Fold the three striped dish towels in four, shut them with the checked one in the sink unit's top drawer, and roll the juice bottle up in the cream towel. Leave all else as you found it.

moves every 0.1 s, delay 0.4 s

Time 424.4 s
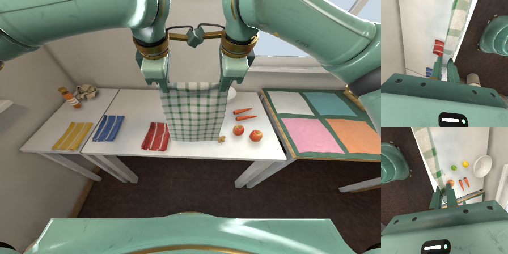C552 R521559334501595531504469595011e587532303 L479559335501595531496531405013e408518303 E500552

R500499499
hold
hold
hold
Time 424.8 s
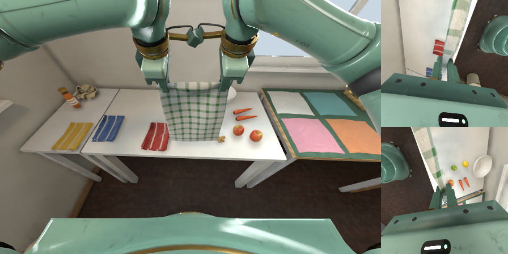C552 R521559334501595531504469595011e587532303 L479559335501595531496531405013e408518303 E500552

hold
hold
hold
hold
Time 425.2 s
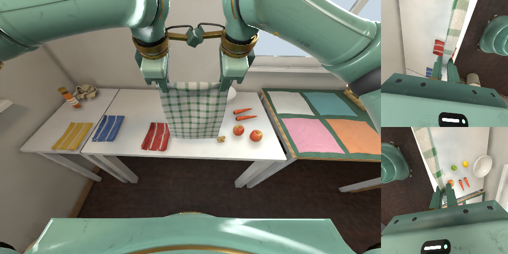C552 R521559334501595531504469595011e587532303 L478559335501595531496531405013e408518302 E500552

hold
hold
hold
hold
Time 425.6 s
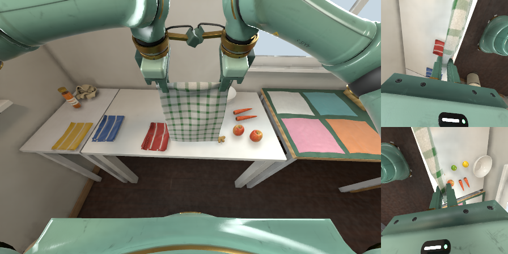C552 R521559334501595531504469595011e587532303 L478559335501595531496531405013e408518302 E500552

hold
hold
hold
hold
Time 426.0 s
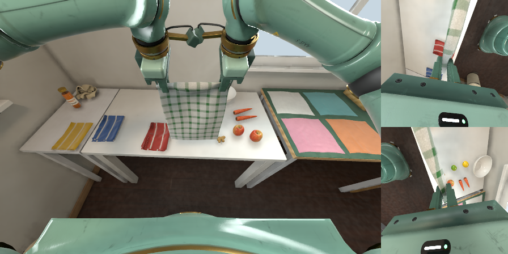C552 R521559334501595531504469595011e587532303 L478559335501595531496531405013e408518302 E500552

hold
hold
hold
hold
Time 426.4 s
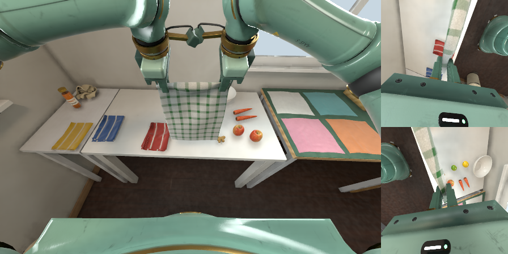C552 R521559334501595531504469595011e587532303 L478559335501595531496531405013e408518302 E500552

hold
hold
B500500499
B501499495
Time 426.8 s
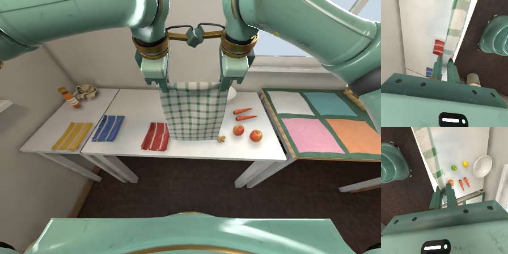C552 R521559334501595531504469595011e587532303 L478559335501595531496531405013e408518302 E500552

B502497489
B504495483
B505493476
B507491469
B508489463
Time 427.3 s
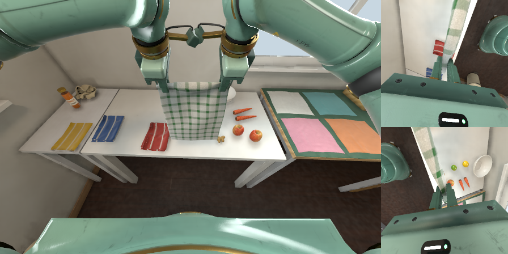C552 R521559334501595531504469595011e588532303 L478559335501595531496531405013e408518303 E500552

B509488457
B510486451
B511484445
B512483440
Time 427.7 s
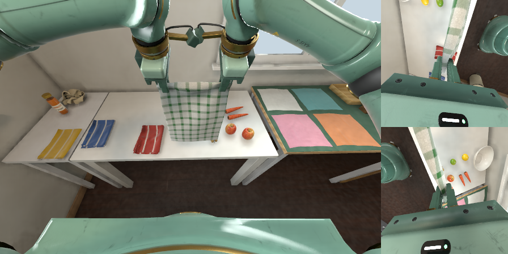C552 R521559334501595531504469595011e587532303 L478559335501595531496531405013e408518303 E500552

B513481435
B514480431
B515479428
B516478424
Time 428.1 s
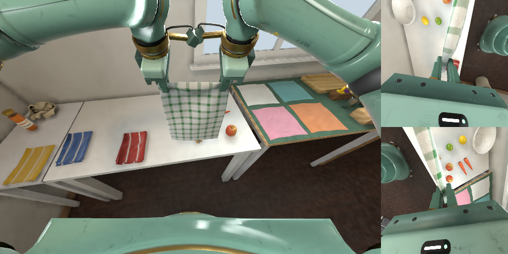C552 R521559334501595531504469595011e588532302 L478559335501595531496531405013e408518302 E500552

B516477421
B516476418
B516475416
L500499498 B517474415
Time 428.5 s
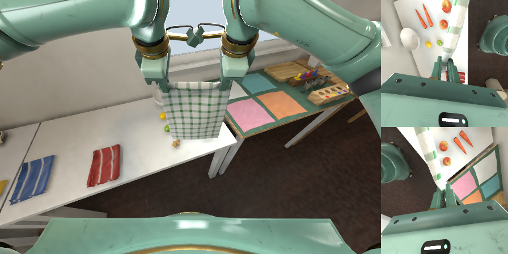C552 R521559334501595531504469595008e587532302 L478559335501595531496531405013e408518302 E500552

B517475415
B517475413
B517475414
B517475416
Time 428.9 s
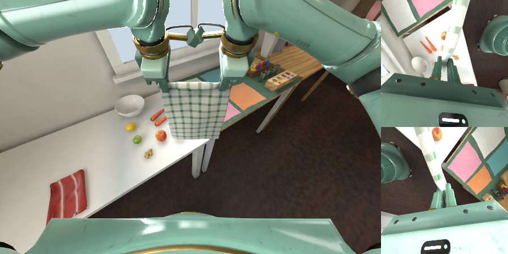C552 R521559334501595531504469595008e588532302 L478559335501595531496531405014e408518302 E500552

B517475416
B516476420
B516477421
B515478425
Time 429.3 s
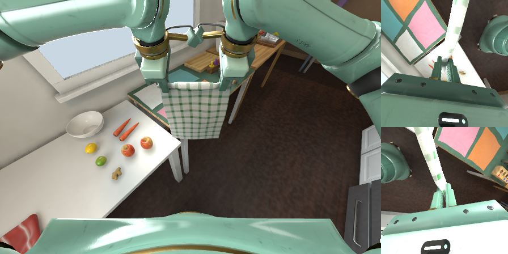C552 R521559334501595531504469595008e587532302 L478559334501595531496531405014e408518302 E500552

B515478427
B514480432
B513481436
B512483441
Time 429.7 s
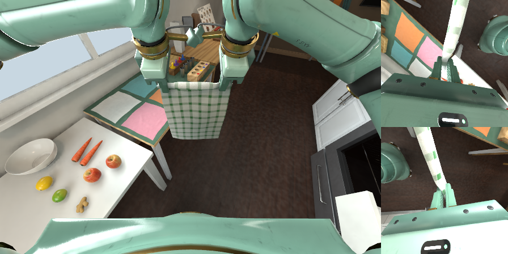C552 R521559334501595530504470595008e587532302 L478559334501595531496531405014e408518302 E500552

B511485447
B509486452
B508488458
B508490465
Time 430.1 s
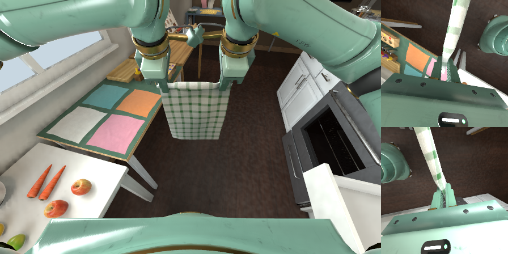C552 R521559334501595530504470595008e587532302 L478559334501595531496531405014e408518302 E500552

B507492471
B505494477
B503495484
B502497491
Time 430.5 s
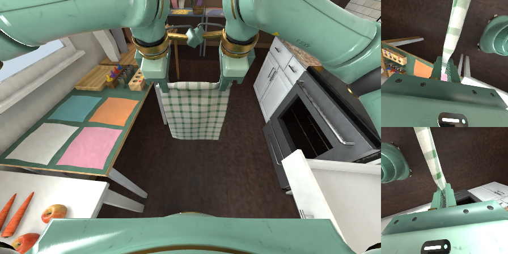C552 R521559334501595531504469595008e587532302 L478559334501595531496531405013e408518302 E500552

B501499496
B501500496
B503501492
B505501487
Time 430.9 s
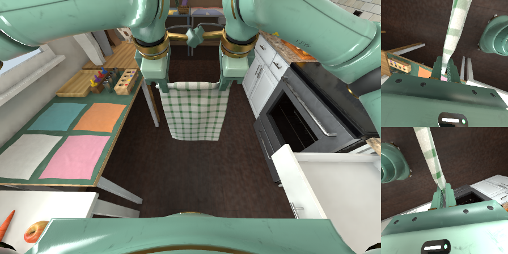C552 R521559334501595530504469595008e587532302 L478559334501595531496531405013e408518302 E500552

B507501482
B509501477
B511501473
B512501468
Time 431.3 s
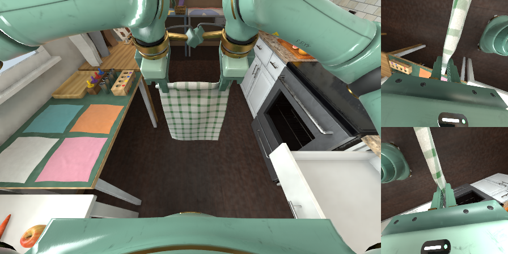C552 R521559334501595531504469595008e587532303 L478559334502595531496531405013e408518303 E500552

B514502463
B516502459
B518502455
B519502451
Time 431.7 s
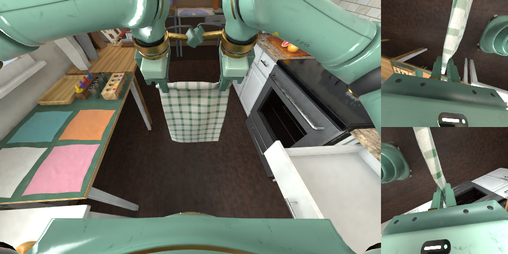C552 R521559334501595531504469595008e587532303 L478559334501595531496531405013e408518303 E500552

B520502447
B522502444
B523502442
B524502438
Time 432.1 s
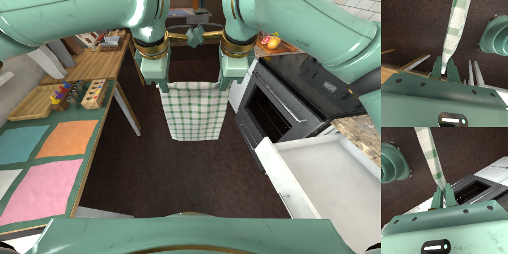C552 R521559334501595531504469595008e587532303 L478559334501595531496531405013e408518302 E500552

B525502435
B526502434
B526502432
B527502430
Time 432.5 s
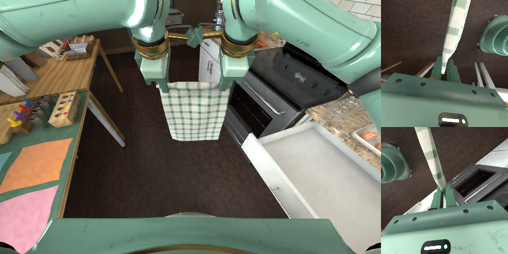C552 R521559334501595531504469595008e587532303 L478559334501595531496531405013e408518303 E500552

B528502428
B528502428
B528502427
B529502427
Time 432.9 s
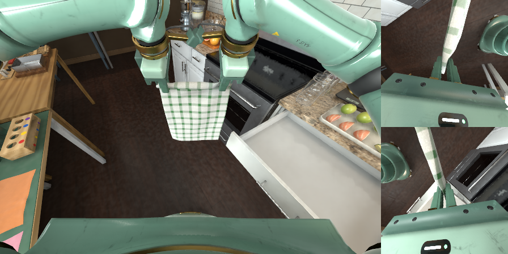C552 R521559334501595531504469595008e587532302 L478559334501595531496531405013e408518302 E500552

B529502427
B528502428
B527502430
B527502429
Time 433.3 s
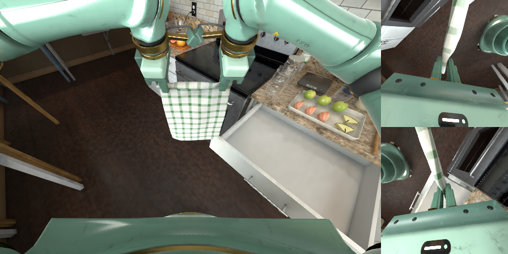C552 R521559334501595531504469595008e587532302 L478559334501595531496531405013e408518302 E500552

B526502432
L500499499500500500495 B526502433
L500500499500500500495 B525502436
B524502438
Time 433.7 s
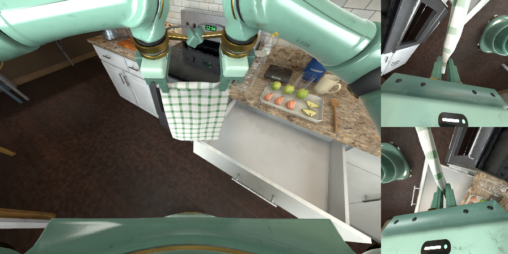C552 R521559334501595531504469595008e587532302 L478559334501595531496531405013e408518302 E500552

L500499499 B523502441
B522502444
B520502449
B519502451
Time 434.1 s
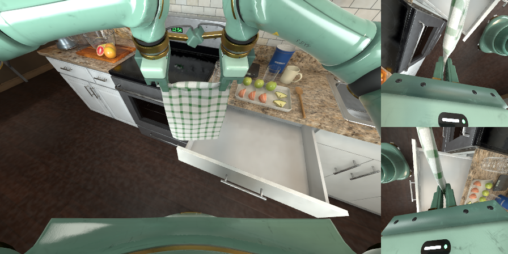C552 R521559334501595531504469595008e589532302 L478559334501595531496531405007e410518306 E500552

B517502455
B515502459
B514502464
B513501468
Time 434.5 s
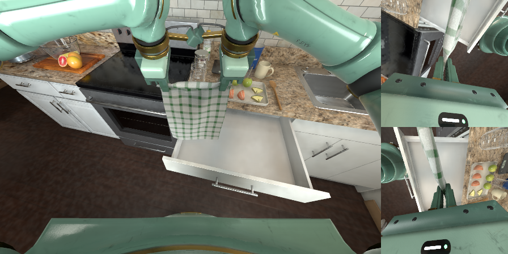C552 R521559334501595531504469595007e587532302 L478559334501595531496531405007e408518302 E500552

B511501473
B508501478
B506501482
B505501487
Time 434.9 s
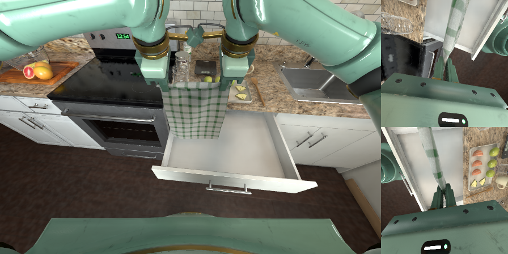C552 R521559334501595531504469595007e587532303 L478559334501595531496531405007e408518302 E500552

B503500492
hold
hold
hold
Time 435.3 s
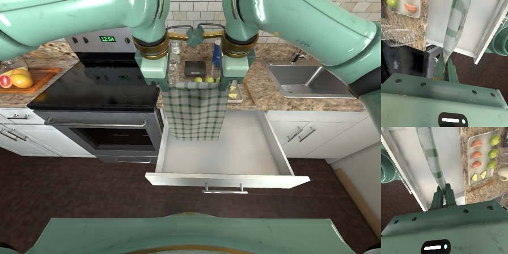C552 R521559334501595531504469595007e587532302 L478559334501595531496531405007e408518302 E500552

hold
hold
hold
hold
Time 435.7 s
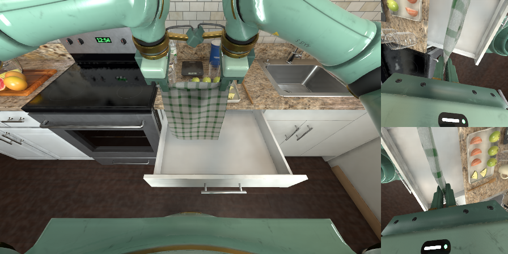C552 R521559334501595530504470595007e587532302 L478559334501595531496531405007e408518302 E500552

hold
hold
hold
hold
